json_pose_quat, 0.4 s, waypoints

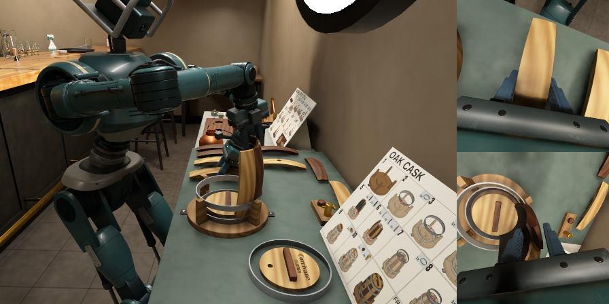R 443 57 219, 15 20 -97, 59 77 26, 36. L 267 208 25, -43 -25 -87, -50 87 0, 49. Base. Camera 705 -790 531, -35 87 -36, 92 38 4
{"right": {"position": [0.443, 0.057, 0.219], "rotation": [0.041, 0.319, 0.939, 0.122], "gripper": 0.036}, "left": {"position": [0.267, 0.208, 0.025], "rotation": [0.250, 0.248, -0.933, 0.067], "gripper": 0.049}, "base": [0.000, 0.000, 0.000]}

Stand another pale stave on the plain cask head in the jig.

{"right": {"position": [0.433, 0.052, 0.291], "rotation": [0.024, 0.230, 0.949, 0.217], "gripper": 0.048}, "left": {"position": [0.291, 0.205, 0.112], "rotation": [0.296, 0.331, -0.882, 0.155], "gripper": 0.040}}
